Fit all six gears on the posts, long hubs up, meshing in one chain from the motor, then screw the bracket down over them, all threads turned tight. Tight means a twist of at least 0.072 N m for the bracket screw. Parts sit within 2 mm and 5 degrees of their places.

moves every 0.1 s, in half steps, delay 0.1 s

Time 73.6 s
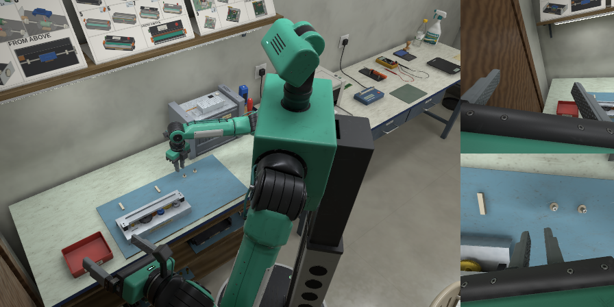C542 R450799559501600501560499580021e541744577 L441666359420508560558538572110e505749350

R516552535500488500500
R514546527
R511534518
R507518509
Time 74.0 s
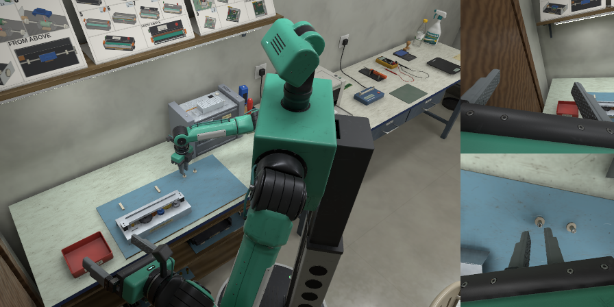C542 R452809565501600500556499583021e543743578 L441666359420508560558538572110e505749350

hold
hold
hold
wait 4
R500510498
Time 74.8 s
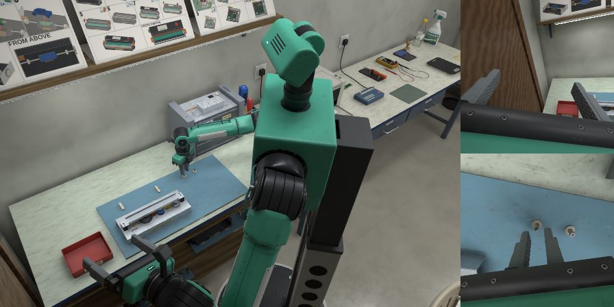C542 R453810565501600501556499583021e544743578 L441666359420508560558538572110e505749350

R502520498
R502522498500498502500
R502518500
R502510500500500500500
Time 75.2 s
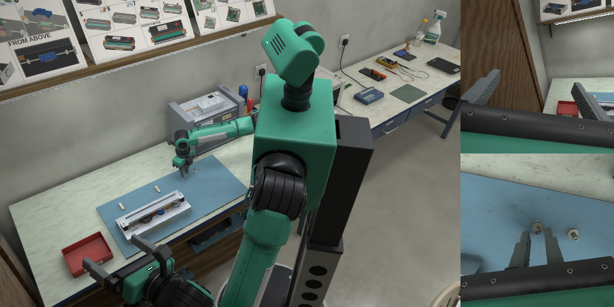C542 R453815565500600500555500583021e544744577 L441666359420508560558538572110e505749350

hold
hold
R502498502500500500479
hold
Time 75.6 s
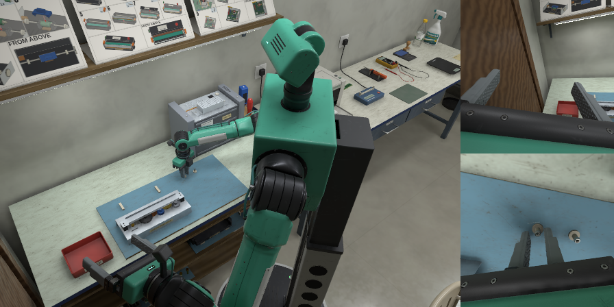C542 R453815565501600500555499583021e543744577 L441666359420508560558538572110e505749350

hold
hold
R502496498e501506494
R500480498
R501460496
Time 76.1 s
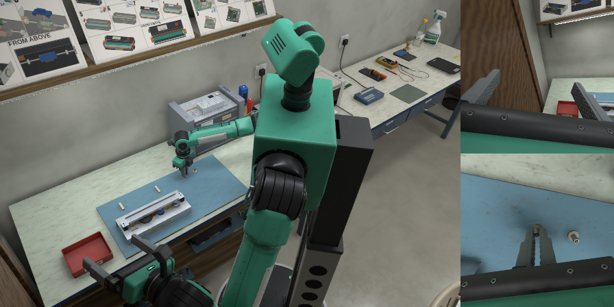C542 R453815565501600500555499583008e544744577 L441666359420508560558538572110e505749350

R495434491
R489422480
R474426459500502500500
R462440437500504500500
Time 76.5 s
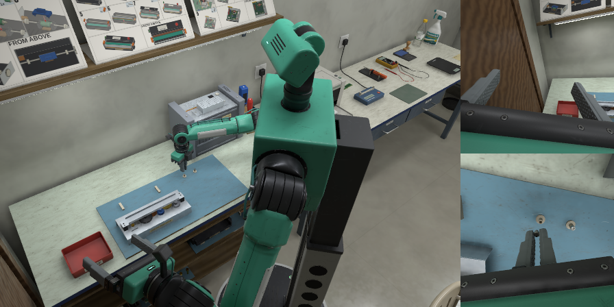C542 R451803563500600500555499583008e543742579 L441666359420508560558538572110e505749350

R452460421500506500500e441520454
R450478414500508500500
R448492412500508500500
R448496414500508500500
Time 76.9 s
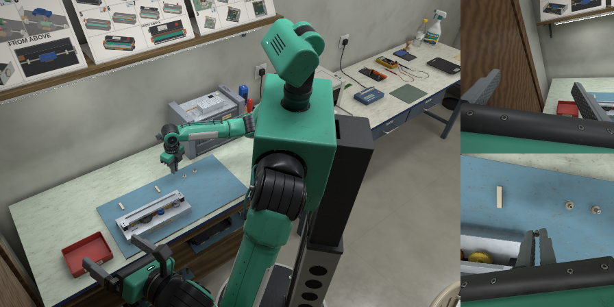C542 R442794547500600500559499581008e531746571 L440666359420508560558537572110e505749350

R448496412500508502500
R446496412500508502500e437510431
R446498412500508500500e437506427
R448498412500508500500
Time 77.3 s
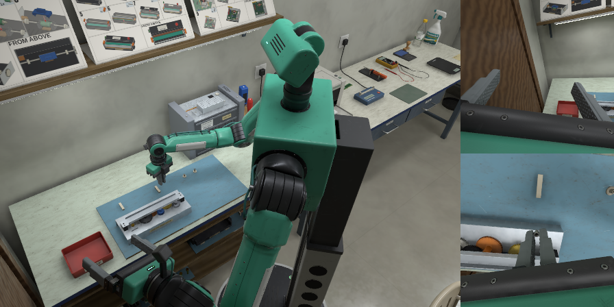C542 R430794528500600501564499577008e518748557 L441666359420508560558537572110e505749350

R448498414500508502500
R448498414500508502500
R448496414500508502500
R448496414500508502500
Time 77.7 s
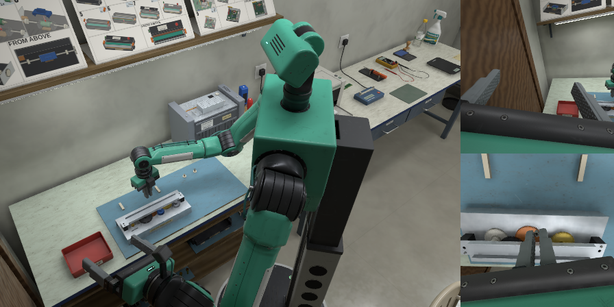C542 R418794509501600501569499573008e505747542 L441666358420508560558537573110e505749350

R448498414500506502500
R449498414500506500500
R453498419498508500500
R459500430500506502500
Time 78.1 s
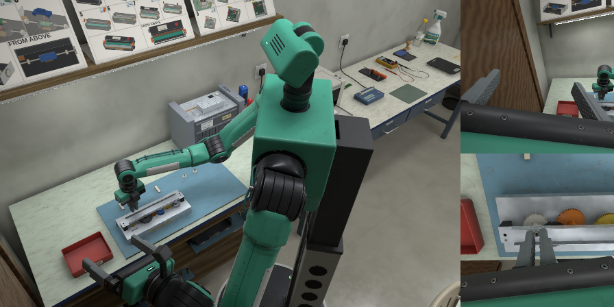C542 R406794490501600501572499569008e492741527 L441666358420508560558537573110e505749350

R473508453500504502500
R488514478
R497514493
R500508500
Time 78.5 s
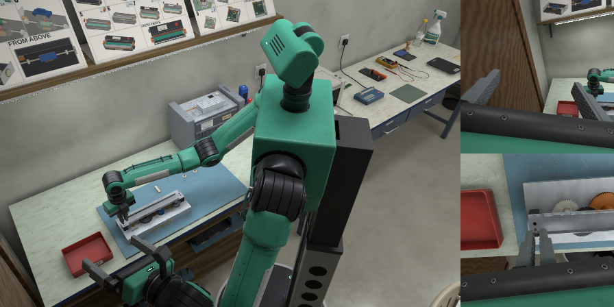C542 R400796479501600501575499567008e485736516 L440666358420508560558537573110e505749350

hold
R502500502
hold
hold
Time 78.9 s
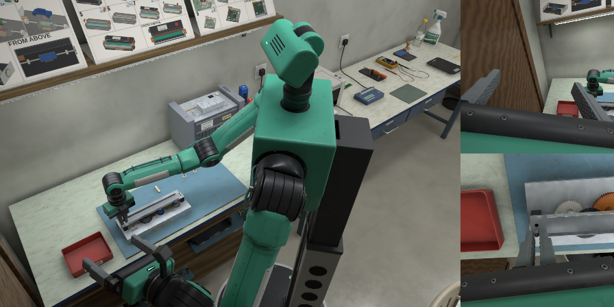C542 R399797479500600500575499567008e485735516 L441666358420508560558537572110e505749350

hold
hold
R504498503
hold
R504498503
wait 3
R501498504
R499502506
R497506506
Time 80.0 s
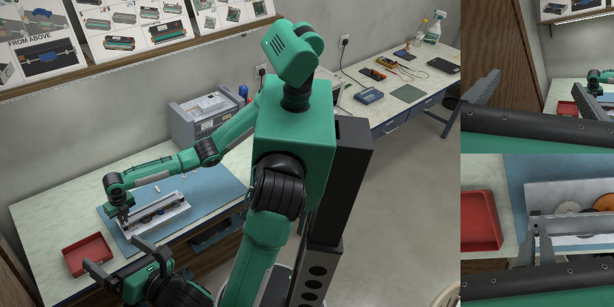C542 R400798480501600500575499567008e485736516 L441666358420508560558537572110e505749350

R500508502
R502510502
R504510501
R504508501
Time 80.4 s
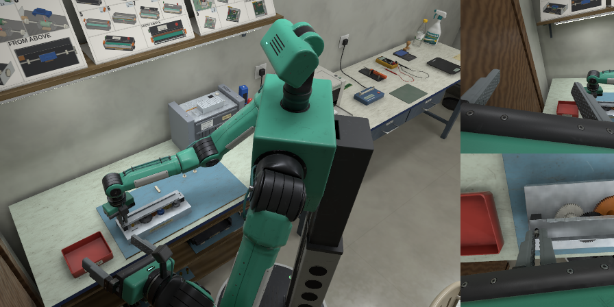C542 R399800480501600500575499567008e485735515 L441666358420508560558537572110e505749350

R502506500
R502504502
hold
R504500503
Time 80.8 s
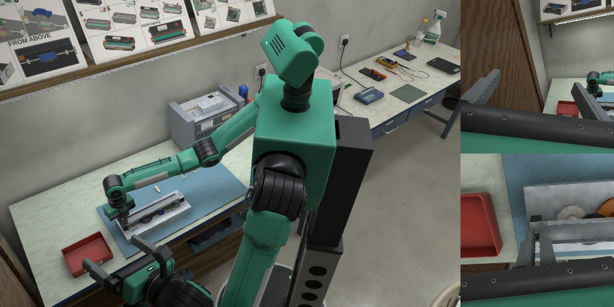C542 R399802480500600500575499567008e485735515 L441666358420508560558537572110e505749350

R504498503
hold
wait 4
R502498502500500500510
R502498502500500500509
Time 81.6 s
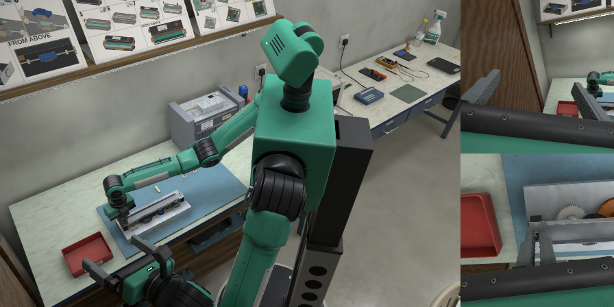C542 R399802480500600500575499567008e485735515 L441666358420508560558537572110e505749350

hold
R504498501
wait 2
R502492500
R504474503
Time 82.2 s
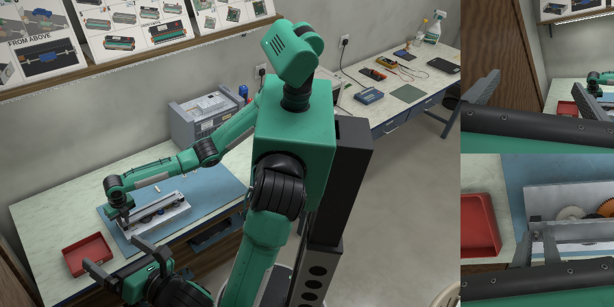C542 R399802480501600500575499567017e485735515 L441666359420508560558537572110e505749350

R510456512
R528456539500498500500
R546466566500496500500
R559480583500494500500
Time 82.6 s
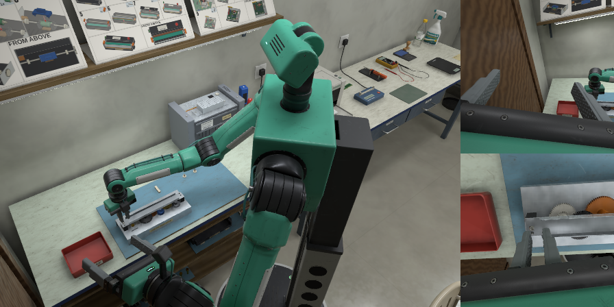C542 R403794485500600501574499567017e490740524 L440666358420508560558537572110e505749350

R564492588500492500500
R564500590500492500500
R564502590500492498500
R564500590500492498500
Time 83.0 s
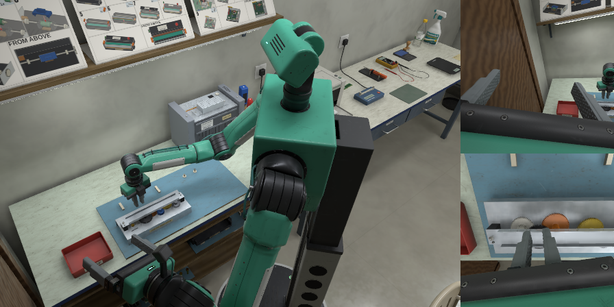C542 R414792501499600501571500571017e500745537 L441666359420508560558538572110e505749350

R564500590500492500500e564514568
R564500590500492500500
R564500588500492498503
R564500588500492498500
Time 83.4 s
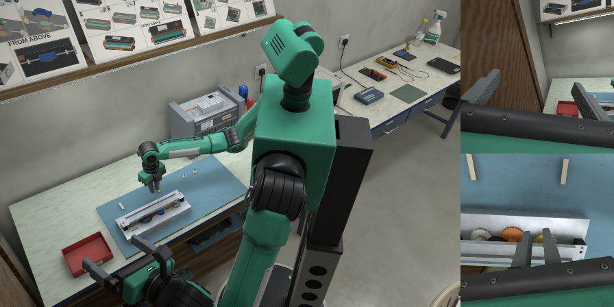C542 R427792520500600501566500575017e514748553 L441666359420508560558537572110e505749350

R564502590500492500500
R564500590500492500500e569488562
R564500590500492500500e567484558
R562502588500492500500e567480558
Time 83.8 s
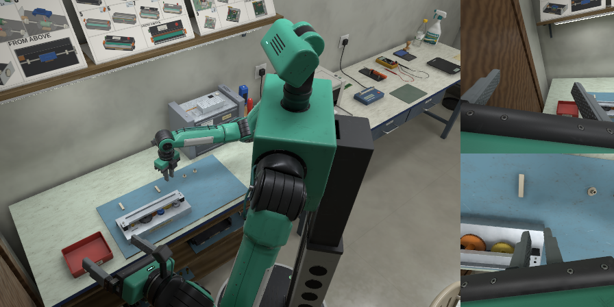C542 R440792539500600501561499579020e529746568 L441666359420508560558537572110e505749350

R563504586500492498500
R559512581500494498500
R554522574500494500500
R550534565
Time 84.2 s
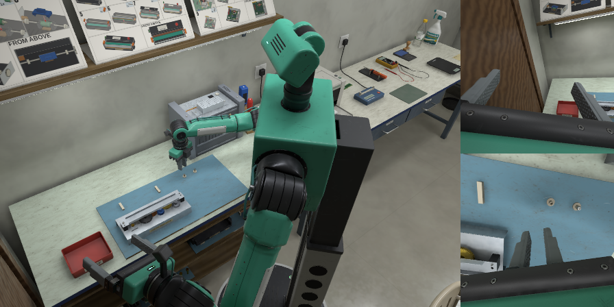C542 R453794558500600501557499582020e543741581 L441666359420508560558538572110e505749350

R543542558500496500500e544488517
R535548546
R528550537
R522546528
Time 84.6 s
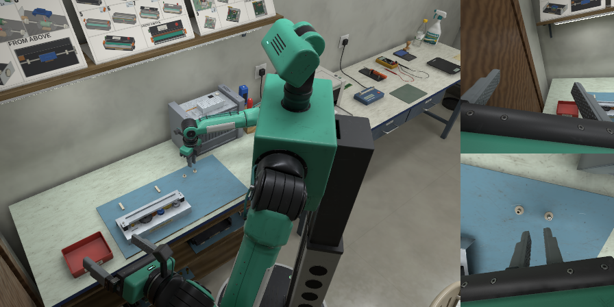C542 R463804571500600501554499584020e554737586 L441666359420508560558538572110e505749350

R515536517
R507518507
hold
hold
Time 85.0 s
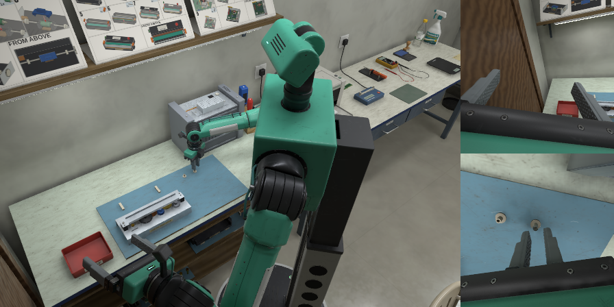C542 R465810575500600501554499584020e556738586 L441666359420508560558538572110e505749350

R502498498
hold
hold
R501498496
hold
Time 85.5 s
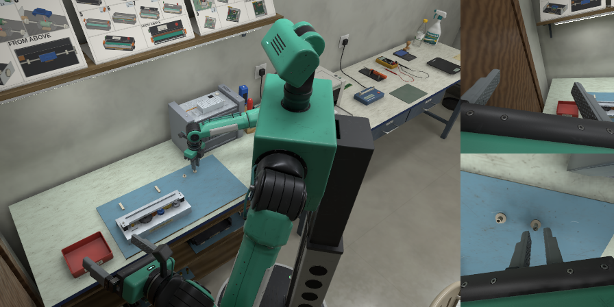C542 R465810575500600501554499584020e556738586 L441666359420508560558538572110e505749350

hold
R502500500
R500510500
R500518500
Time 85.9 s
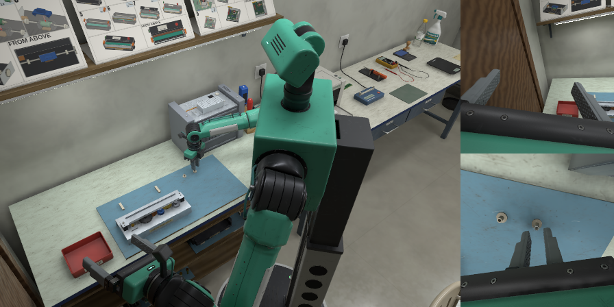C542 R465810574500600501554499584020e556738586 L441666359420508560558538572110e505749350

R500520500
R500518500
hold
R502502500
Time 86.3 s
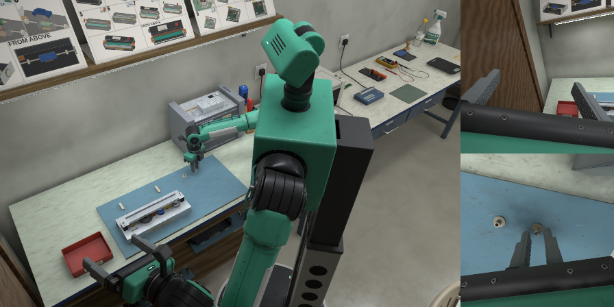C542 R464815574500600501554499584020e555739584 L441666359420508560558538572110e505749350

hold
R502498500502500500480
R502498500
hold
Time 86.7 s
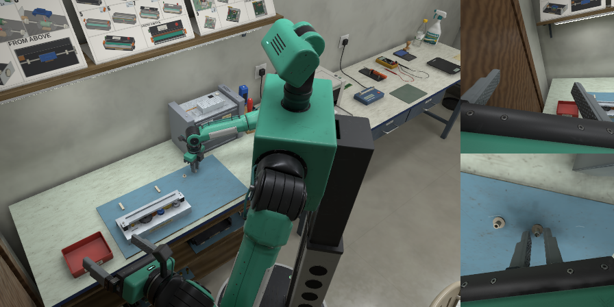C542 R465815574500600501554499584010e555739584 L441666359420508560558538572110e505749350

hold
R502488498
R503470496
R499448492
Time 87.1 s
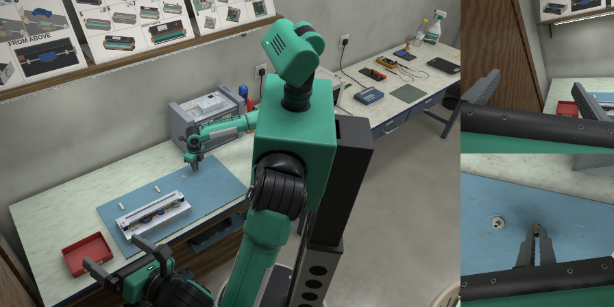C542 R465814574500600502554498584008e555739585 L441666359420508560558538572110e505749350

R498426486e498490512
R493422466e491496503
R488432439498502500500e479508490
R483452418e467520476
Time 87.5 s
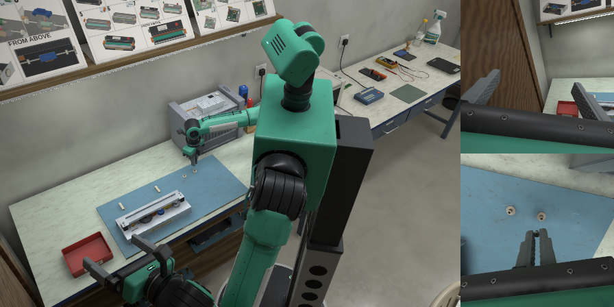C542 R464799569500600502555499584008e554737586 L441666359420508560558538572110e505749350

R481472406500502498500e462532463
R480484401500504500500
R481492397500504500500
R481498397500504500500
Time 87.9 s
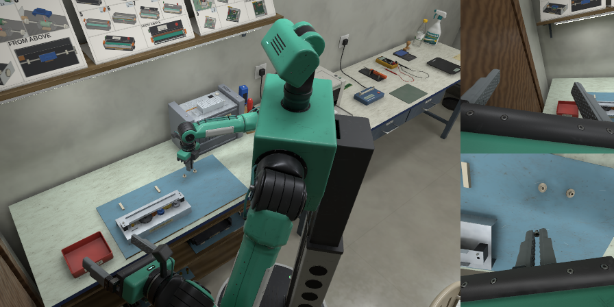C542 R459793548500600501557499582008e546744577 L440666359420508560558537572110e505749350

R479498397e456536438
R482500404498504500500e460532436
R482500412e463526441
R487506431500502502500
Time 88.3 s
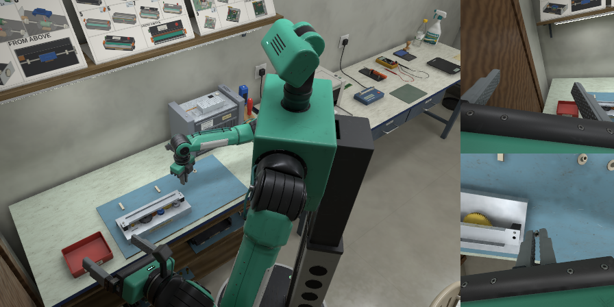C542 R455794527501600501559499581008e537751564 L441666359420508560558537572110e505749350

R493514458
R499516484
R501512496
R502506500
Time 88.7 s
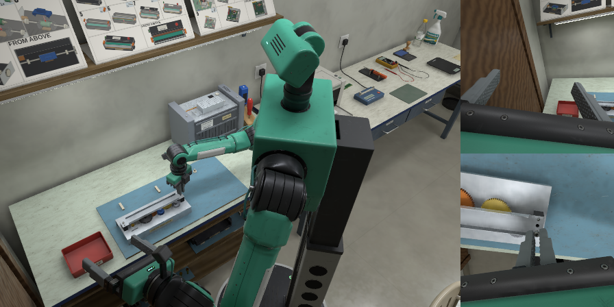C542 R453797519500600501559499581008e535752560 L441666358420508560558537572110e505749350

R502502502
hold
hold
hold
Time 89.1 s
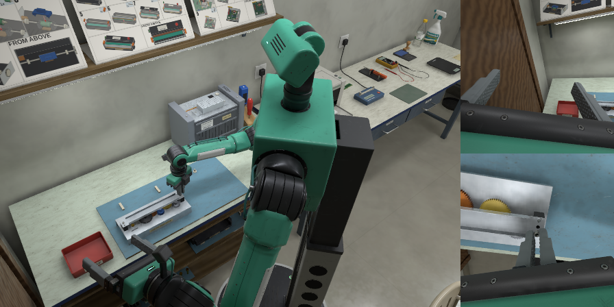C542 R453797519500600501559499581008e536752560 L441666359420508560558537572110e505749350

hold
hold
R502498502
hold
R502498502
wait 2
R502502502
R501506504
R503508505
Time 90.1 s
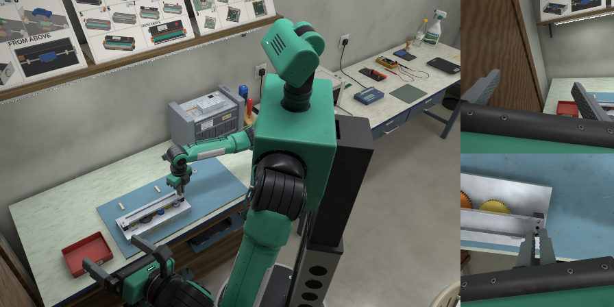C542 R453798519500600501559499581008e536752561 L441666359420508560558537572110e505749350

R504510503
R502510500
R502510500
R502508500
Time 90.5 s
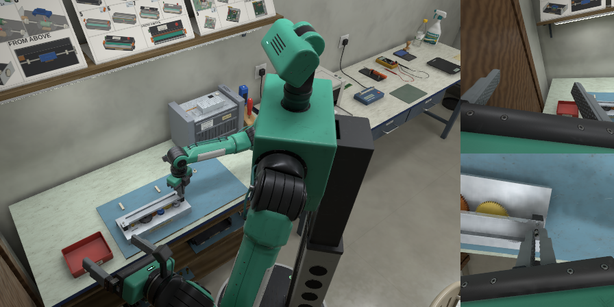C542 R453800520500600501559499581008e536752561 L441666359420508560558537572110e505749350

R502506500
R502504500
R502502502
R502498500
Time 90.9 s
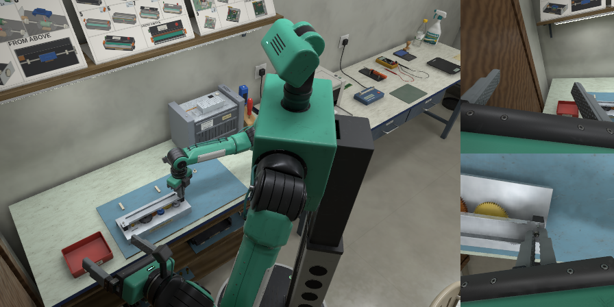C542 R453801520500600501559499581008e536752560 L441666358420508560558537572110e505749350

hold
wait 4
R502498502500500500510
R502498502500500500509
hold
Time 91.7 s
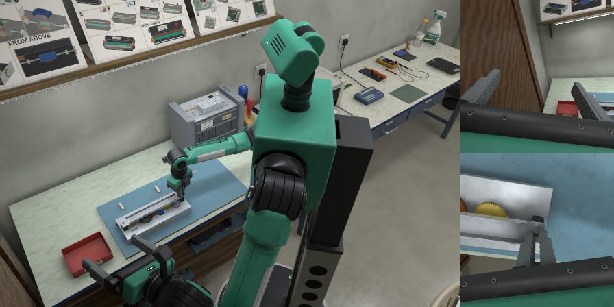C542 R453801520500600501559499581017e536752560 L441666359420508560558537572110e505749350

hold
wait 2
R502494500
R504474503
R505448507
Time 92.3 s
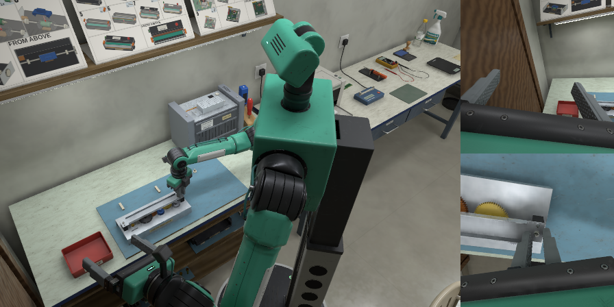C542 R453800520500600501559499581017e536752560 L441666359420508560558537572110e505749350

R506422511
R506404515
R508394515e472476532
R510394522500504500500e464456557
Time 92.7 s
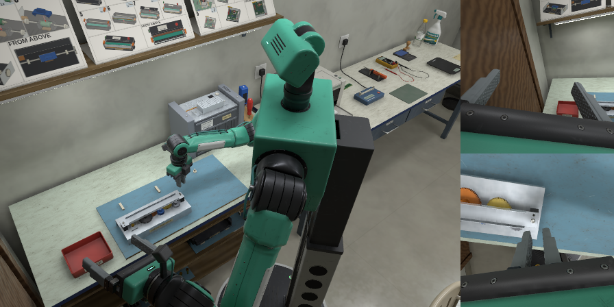C542 R454783522500600501559499581017e534750564 L441666359420508560558537572110e505749350

R518400536498514498500e468438582
R525410555498526498504e484426593
R534426573500540498500e510418599
R540444586500550500503e532410601
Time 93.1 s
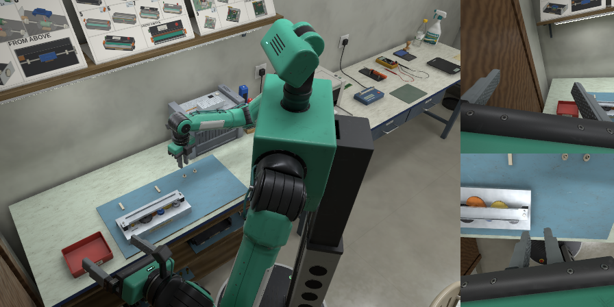C542 R458762531500600502570499572021e529738580 L440666359420508560558537572110e505749350

R545460593498558500500e552400602
R545470595498560500503e562398591
R545478597500560498500e571412571
R545486595500560498503
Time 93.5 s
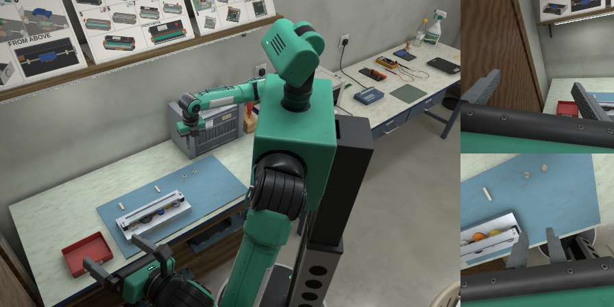C542 R467754551500600502593500536027e539717601 L441666359420508560558538572110e505749350

R543490592500562500500
R542494588500560500500
R538496577500550500500
R530498564500540500503
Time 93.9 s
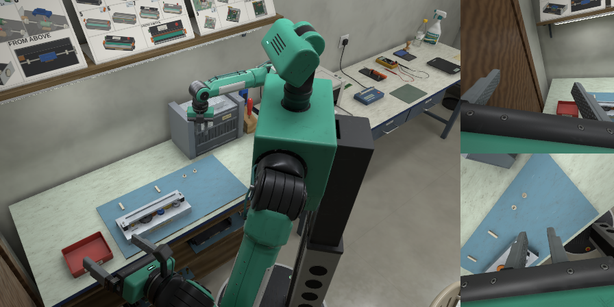C542 R475752570501600501600500493030e556701611 L441666359420508560558538572110e505749350

R522500548500532500500
R517500533500522500500
R510498516500512500500
R506498503
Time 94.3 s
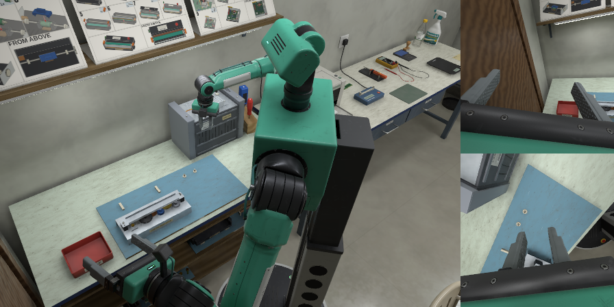C542 R479752579501600501596500471033e564688615 L441666359420508560558538572110e505749350

hold
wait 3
R503498496
hold
hold
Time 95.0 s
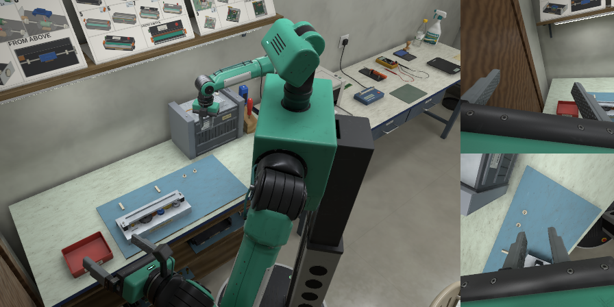C542 R480752579501600501596500471033e564688615 L441666359420508560558538572110e505749350

hold
Re501514496
Re506532491
Re511548486
Re509556481
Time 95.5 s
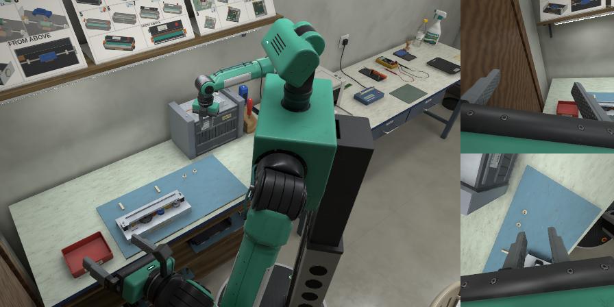C542 R479752579501600501596500471033e565690614 L441666359420508560558538572110e505749350

hold
hold
R502498500
hold
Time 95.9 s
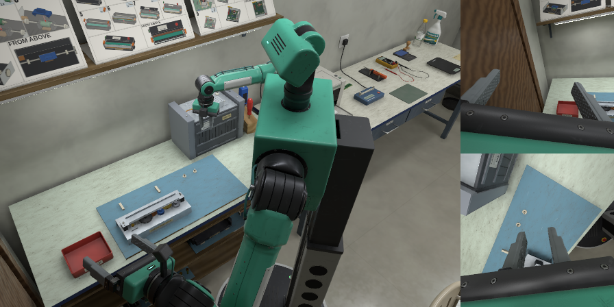C542 R479752579501600501596500471033e566697612 L441666359420508560558538572110e505749350

hold
R508498513502508500500e508494501
R515498529502518500503e519478505
R523498544500530500500e529458509
R529498556500538500503e535452508
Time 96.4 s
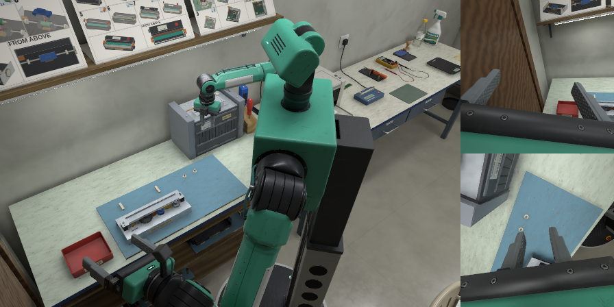C542 R481752583501600502593500463036e568695613 L441666359420508560558538572110e505749350

R531498568502544502500e548494492
R536498575502550502503e555532477
R543500584500556500500e558546469
R544498589500558500503e550542470
